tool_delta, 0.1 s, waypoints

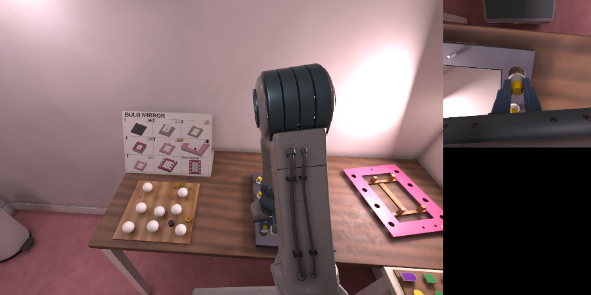R 154 705 370, 0 100 0, -99 0 -11, 17. Base. Camera 782, 0 67 75, 100 0 0

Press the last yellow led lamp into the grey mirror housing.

R499500532500500500483 B500500500
